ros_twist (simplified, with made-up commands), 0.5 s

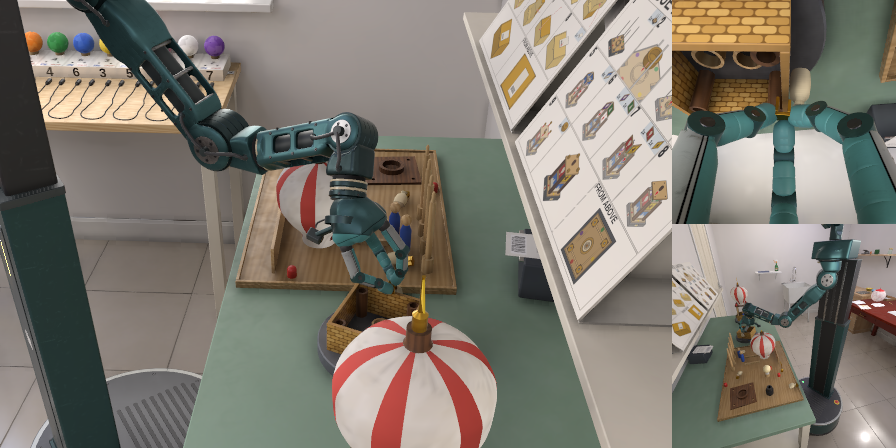R 322 -545 106, 29 -52 -81, 96 10 27, 5, tips 0 -15 151, 11 6 150, -3 2 146. Base. Camera -291 -1294 838, 47 70 -54, 84 -55 1

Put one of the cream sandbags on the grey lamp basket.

twist: {linear: {x: 0.001, y: 0.002, z: -0.025}, angular: {x: -0.03, y: -0.01, z: 0.00}}
gripper: {position: 0.001}
thumb: {thumb_x: 0.000, thumb_y: 0.000, thumb_z: 0.000}
index: {index_x: 0.001, index_y: 0.000, index_z: 0.001}
middle: {middle_x: 0.001, middle_y: 0.000, middle_z: 0.001}
cmd_vel: {linear: {x: 0.000, y: 0.000}, angular: {z: 0.000}}
